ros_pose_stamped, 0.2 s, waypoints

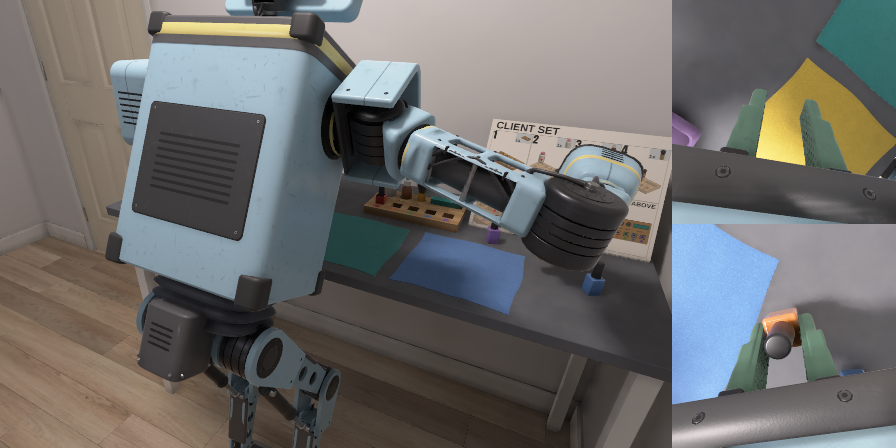R 302 -569 871, 24 17 -95, 58 -81 0, 26. L 366 124 995, 17 -36 -92, -91 -41 -1, 31. Base. Camera -608 -497 1314, 80 39 -45, 44 -90 1
right_pose: {position: {x: 0.3024, y: -0.5693, z: 0.8707}, orientation: {x: -0.942, y: -0.301, z: -0.144, w: 0.046}}
right_gripper: {position: 0.0262}
left_pose: {position: {x: 0.3663, y: 0.1244, z: 0.9953}, orientation: {x: 0.823, y: -0.532, z: 0.170, w: 0.107}}
left_gripper: {position: 0.0309}
base: {forward: 0.0000, left: 0.0000, turn_left: 0.000}

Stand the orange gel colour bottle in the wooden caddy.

right_pose: {position: {x: 0.3108, y: -0.5577, z: 0.9117}, orientation: {x: -0.943, y: -0.297, z: -0.145, w: 0.046}}
right_gripper: {position: 0.0196}
left_pose: {position: {x: 0.3663, y: 0.1245, z: 0.9951}, orientation: {x: 0.823, y: -0.532, z: 0.170, w: 0.107}}
